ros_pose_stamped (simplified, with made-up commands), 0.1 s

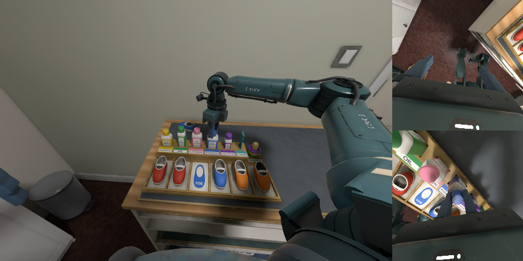R 480 -291 128, 1 0 -100, 51 -86 1, 26. L 330 237 252, 0 0 -100, 0 -100 0, 110. Base. Camera 109 -37 461, 73 -35 -59, -43 -90 0
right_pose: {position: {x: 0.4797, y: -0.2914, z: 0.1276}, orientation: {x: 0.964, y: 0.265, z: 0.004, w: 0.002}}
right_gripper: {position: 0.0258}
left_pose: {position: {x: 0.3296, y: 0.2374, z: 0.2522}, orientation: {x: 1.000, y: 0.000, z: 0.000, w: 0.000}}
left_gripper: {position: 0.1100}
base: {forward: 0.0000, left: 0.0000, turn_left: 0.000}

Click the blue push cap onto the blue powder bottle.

right_pose: {position: {x: 0.4793, y: -0.2924, z: 0.1254}, orientation: {x: 0.964, y: 0.267, z: 0.001, w: 0.006}}
right_gripper: {position: 0.0005}
left_pose: {position: {x: 0.3295, y: 0.2372, z: 0.2520}, orientation: {x: 1.000, y: 0.000, z: 0.000, w: 0.000}}
base: {forward: -0.0001, left: -0.0001, turn_left: 0.000}
